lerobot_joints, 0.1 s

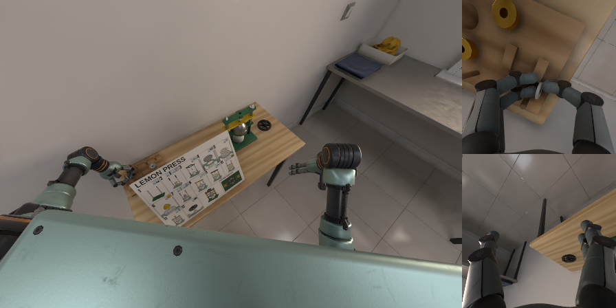R joints 0 7 126 1 -110 -89, 436 -283 194, 27 -11 -96, 1 99 -12, 126, tips 0 -75 146, 12 74 147, -12 74 147. L joints 3 49 55 66 -75 -58, 375 578 16, 5 -23 -97, -89 44 -15, 6, tips 0 13 129, 12 -10 131, -12 -10 130. Torso joints 826. Base. Camera 121 10 773, 53 6 -85, 12 -99 0
{"right_j1.pos": -0.3, "right_j2.pos": 7.3, "right_j3.pos": 126.4, "right_j4.pos": 0.6, "right_j5.pos": -110.3, "right_j6.pos": -88.9, "right_grip.pos": 100, "right_thumb_x.pos": 0.0, "right_thumb_y.pos": -74.9, "right_thumb_z.pos": 145.6, "right_index_x.pos": 11.5, "right_index_y.pos": 73.7, "right_index_z.pos": 146.7, "right_middle_x.pos": -11.5, "right_middle_y.pos": 73.7, "right_middle_z.pos": 146.7, "left_j1.pos": 3.4, "left_j2.pos": 48.6, "left_j3.pos": 55.3, "left_j4.pos": 66.1, "left_j5.pos": -74.9, "left_j6.pos": -58.1, "left_grip.pos": 5, "left_thumb_x.pos": 0.0, "left_thumb_y.pos": 13.2, "left_thumb_z.pos": 129.1, "left_index_x.pos": 11.5, "left_index_y.pos": -9.8, "left_index_z.pos": 130.5, "left_middle_x.pos": -11.5, "left_middle_y.pos": -9.8, "left_middle_z.pos": 130.4, "t1.pos": 826.0, "forward.pos": 0.0, "left.pos": 0.0, "turn_left.pos": 0.0}

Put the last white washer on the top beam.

{"right_j1.pos": -0.3, "right_j2.pos": 7.3, "right_j3.pos": 126.4, "right_j4.pos": 0.6, "right_j5.pos": -110.3, "right_j6.pos": -88.9, "right_grip.pos": 100, "right_thumb_x.pos": 0.0, "right_thumb_y.pos": -74.9, "right_thumb_z.pos": 145.6, "right_index_x.pos": 11.5, "right_index_y.pos": 73.6, "right_index_z.pos": 146.8, "right_middle_x.pos": -11.5, "right_middle_y.pos": 73.6, "right_middle_z.pos": 146.8, "left_j1.pos": 3.6, "left_j2.pos": 48.6, "left_j3.pos": 55.1, "left_j4.pos": 66.0, "left_j5.pos": -75.1, "left_j6.pos": -58.5, "left_grip.pos": 0, "left_thumb_x.pos": 0.0, "left_thumb_y.pos": 11.0, "left_thumb_z.pos": 129.6, "left_index_x.pos": 11.5, "left_index_y.pos": -5.3, "left_index_z.pos": 131.0, "left_middle_x.pos": -11.5, "left_middle_y.pos": -5.4, "left_middle_z.pos": 130.9, "t1.pos": 826.0, "forward.pos": 0.0, "left.pos": 0.1, "turn_left.pos": 0.0}
